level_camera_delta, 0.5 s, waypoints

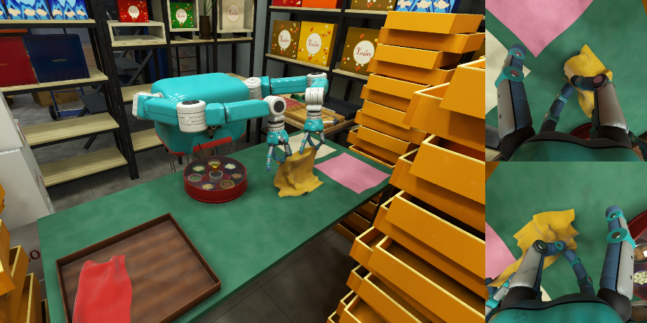R 163 513 852, 19 97 -17, -73 26 63, 0, tips 0 -9 122, 75 0 122, 0 3 118, -75 0 122. L 321 513 977, 11 98 -14, 62 -18 -77, 0, tips 0 18 121, 76 0 122, 0 7 116, -79 0 121. Base. Camera 648, 2 52 85, 100 -4 0

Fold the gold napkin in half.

R482534528505492509500t500523483i500500500m500475477r500500500 L482532528505498504500t500478486i500500500m500522478r500500500 B500500500
